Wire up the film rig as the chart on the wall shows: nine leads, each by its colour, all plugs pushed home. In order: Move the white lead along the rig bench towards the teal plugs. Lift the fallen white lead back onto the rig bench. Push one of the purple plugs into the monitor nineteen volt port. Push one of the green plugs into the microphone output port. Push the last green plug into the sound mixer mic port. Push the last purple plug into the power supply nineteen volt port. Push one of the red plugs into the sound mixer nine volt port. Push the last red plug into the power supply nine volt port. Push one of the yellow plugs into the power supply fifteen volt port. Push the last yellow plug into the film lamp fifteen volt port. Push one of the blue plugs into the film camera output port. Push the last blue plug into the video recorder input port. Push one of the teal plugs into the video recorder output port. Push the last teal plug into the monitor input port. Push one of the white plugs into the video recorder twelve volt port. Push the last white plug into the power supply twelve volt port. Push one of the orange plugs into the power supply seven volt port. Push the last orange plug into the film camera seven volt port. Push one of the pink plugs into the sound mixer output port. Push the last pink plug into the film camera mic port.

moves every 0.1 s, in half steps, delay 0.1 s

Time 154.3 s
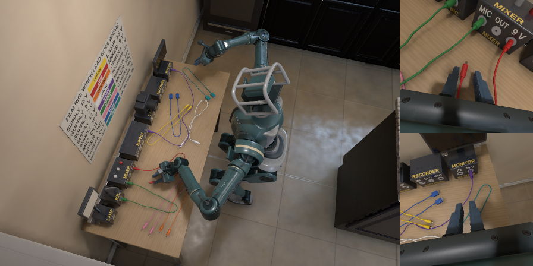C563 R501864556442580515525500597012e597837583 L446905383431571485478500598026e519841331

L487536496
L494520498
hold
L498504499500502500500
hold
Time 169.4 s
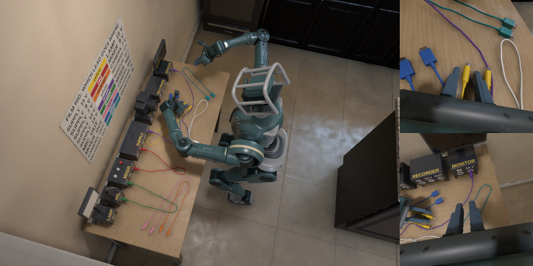C563 R501864556441580515525500597012e597837583 L486911512545571555577500437027e488857413

hold
hold
hold
hold
L501496498
L501472498
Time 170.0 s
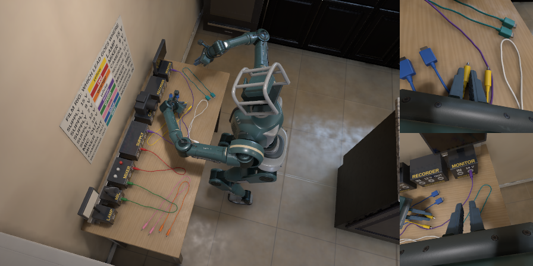C563 R501864556442580515525500597012e597838583 L485911512545570555577500437011e488857413

L499444496500498500500
L494418485500492500500
L488408473500484500500
L480414458500474500500
L475428448500466500500e494440414
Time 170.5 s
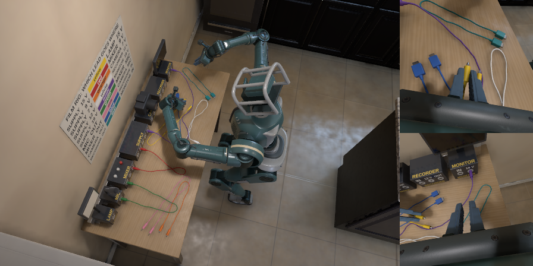C563 R501864556441580515525500597012e597837583 L484895509541571558581500442011e486848406

L472442443500462500500e501444414
L473454441501462498500e507448420
L473466441501464498500
L471470440500464500500
L471480440498464499500
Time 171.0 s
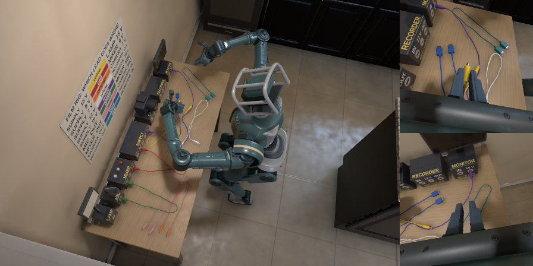C563 R501864556442580515525500597012e597838583 L478881495522570567595500468011e487834385

L469484439498462499500
L469490439500462500500
L471494440500462500500
L471498440500464500500
L470500438500464500500
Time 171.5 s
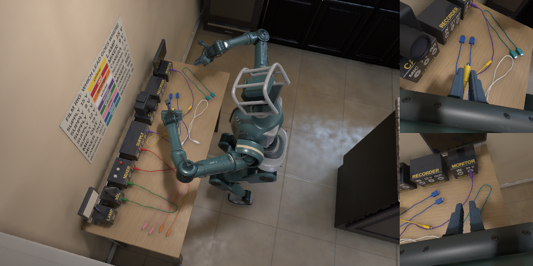C563 R501864556441580515525500597012e597838583 L469877478496571571600500506011e493824368

L470502438500462500500e534462461
L470502438498462499500e534460467
L470500436498462499500e532472466
L470502436500462500500e526498460
L470502436500462500500e519524454
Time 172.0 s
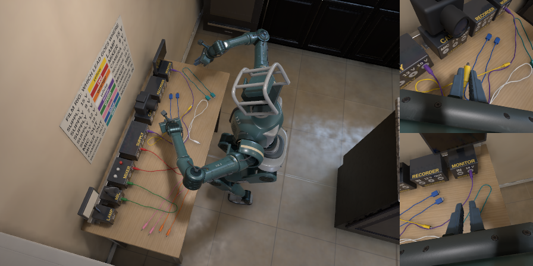C563 R501864556442580515525500597012e597838583 L461877461473571565592500539011e502816357

L470504436500462500500e518528458
L470508436500462500500
L473514434500462500500
L471518434500462500500
L471524434500462500500
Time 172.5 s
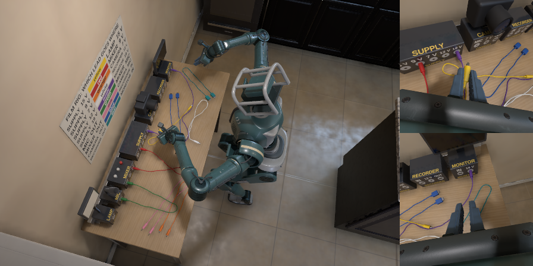C563 R501864556442580515525500597012e597838583 L454878444452571552574500568011e507822347

L473532434501462498500e507540477
L473538434501462498500e507538477
L469544433500462500500e505530485
L466550436499462502500e501524492
L455558443500464500500e491524503
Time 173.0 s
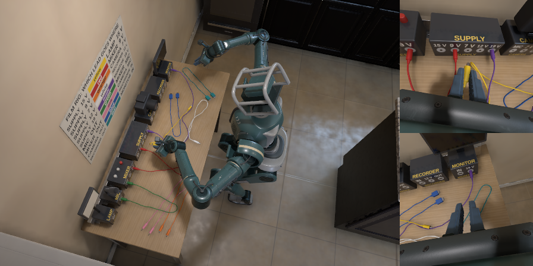C563 R501864556441580515525500597012e597838583 L447887426438571533546500589011e510830341

L445564455500470500500e481522513
L446556478500482500500e473518525
L454540498500492500500e472514529
L473520504e484506516
Le493502508
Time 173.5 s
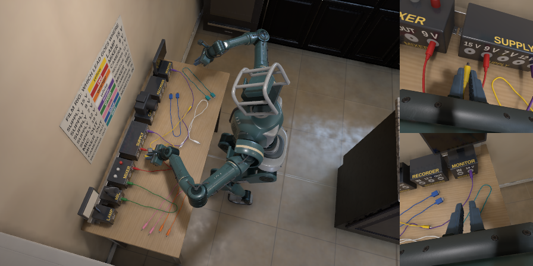C563 R501864556442580515525500597012e597838583 L434902417432571518526500597011e505835345

hold
hold
L493500502
L485500506500498500500
L481500506
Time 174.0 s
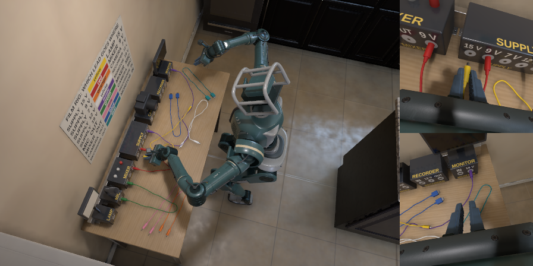C563 R501864556442580515525500597012e597837583 L433902417432571518526500597011e504835346

L481500506
L484500505
L486500504
L486500504
L486500504
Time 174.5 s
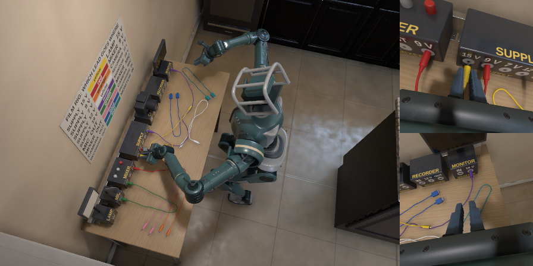C563 R501864556442580515525500597012e597837583 L428903418432571517525500597011e501835349

L484498505501500503500
L482498505
L477498505501500504500
L475498506
L477498505
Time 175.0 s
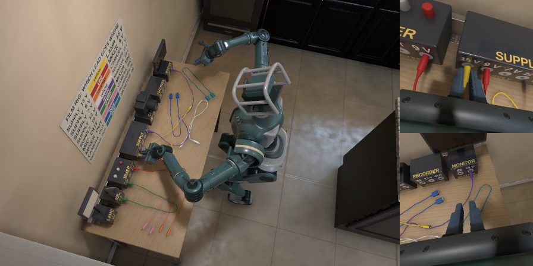C563 R502864556441580515525500597012e597837583 L426903419432571517525500597011e500835351

L482498505503500505500e495496509
hold
hold
L486498504
L491498501499500502500
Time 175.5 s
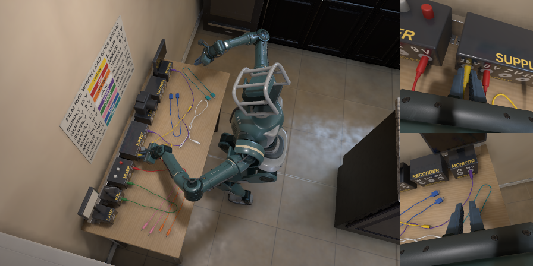C563 R502864556441580515525500597012e597838583 L426903419431571518525500597011e500835351

L498500499
L503500499500500500500
L503500499
hold
hold
L503500499500500500514
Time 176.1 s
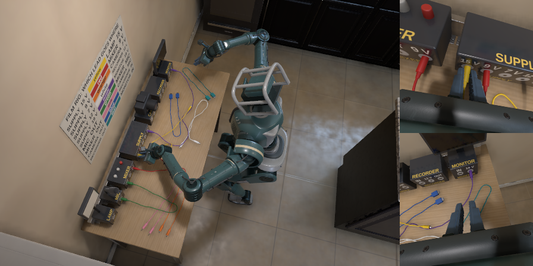C563 R501864556442580515526500597012e597838583 L426903419431571518525500597011e500835351

hold
hold
hold
L511490497
L529472495500502500500
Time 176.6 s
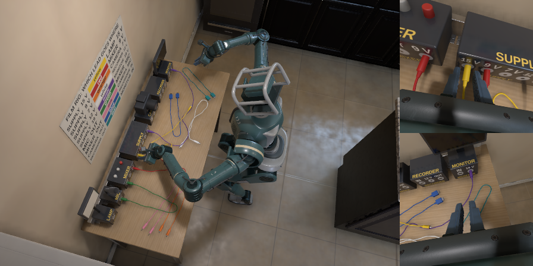C563 R501864556442580515525500597012e597838583 L426903419431571518525500597025e501835350

L548458501500508500500
L563456519500520500500
L566464536500530500500
L555476550498534499500e511484491
L545490555498536499540e501484504
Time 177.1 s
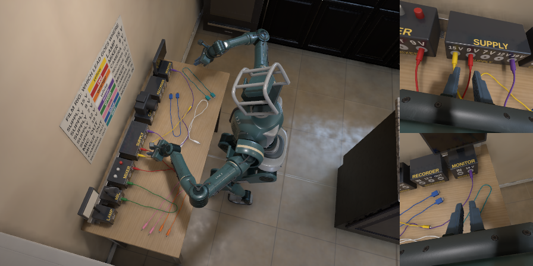C563 R501864556441580515525500597012e597838583 L440893424435570528540500592025e507832343

L540498557500538500500e494490511
L536502556500538500500e492492510
L536504558500536500500e489490515
L536504558500536500500e486500518
L535502555500536500500e487506515
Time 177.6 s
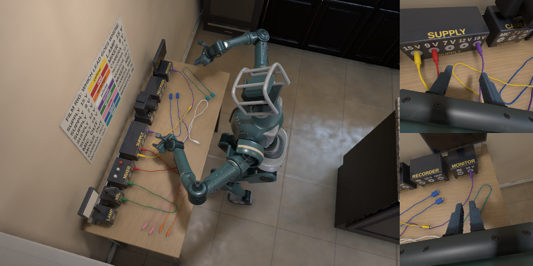C563 R501864556442580515525500597012e597838583 L450892439448571548568500574057e505829346

L535502555500538500500e486500518
L536502556500538500500
L537502554500536500500
L537502554500536500500
L537502554500538500500
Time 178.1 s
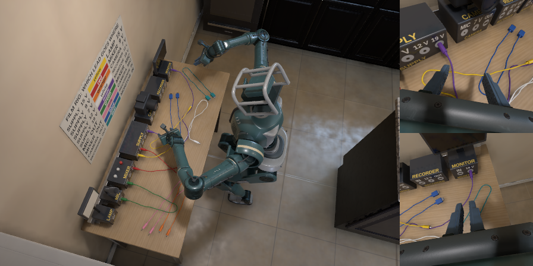C563 R501864556442580515525500597012e597838583 L460893454467571562588500547065e501828351

L537502554500538500500
L537502554500536500500
L538504552500536500500
L538502552500538500500
L538502552500538500500
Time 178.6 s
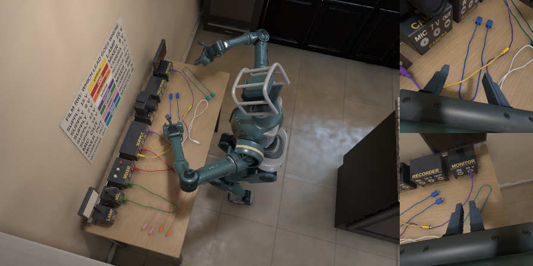C563 R501864556442580515525500597012e597838583 L469894468489571570599500515065e496830360

L538502550500538500500
L538502550500538500500
L536502550500536500500
L536502550500536500500
L536502550500536500500e482522555
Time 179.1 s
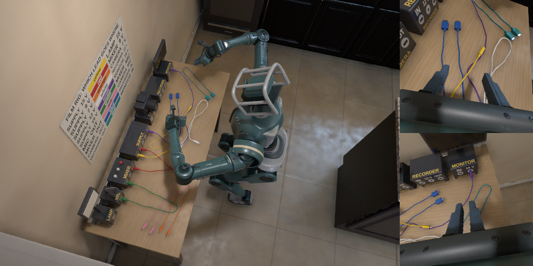C563 R501864556442580515525500597012e597838583 L479894482514571569598500481065e490838371

L536502550500536500500e485518560
L536502545499534502500
L531504540499530502500
L520498528502522501500
hold
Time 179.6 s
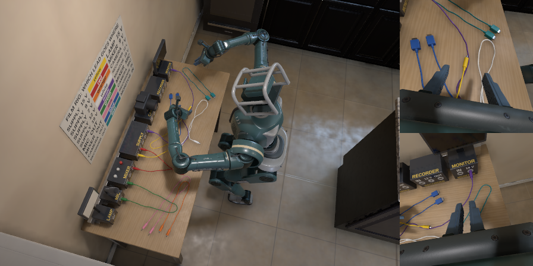C563 R501864556442580515525500597012e597838583 L488894494534571562588500452065e486844386

hold
L500500500
hold
hold
L506516513500500500462
L514530528500498500500
